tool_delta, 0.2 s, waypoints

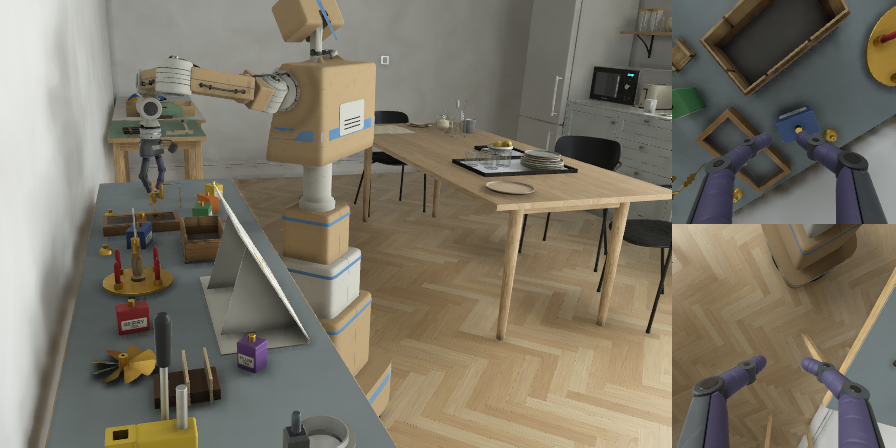R -214 502 2518, 0 100 0, -83 0 -56, 39, tips 0 -28 146, 0 28 146. L -533 471 1762, 0 100 0, -30 0 -95, 27, tips 0 22 146, 0 -21 146. Base. Camera 653, 1 31 95, 100 -3 0

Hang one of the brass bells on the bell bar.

R500500500500500500501t500500500i500500500 L500500500500500500499t500500500i500500500 B521508490
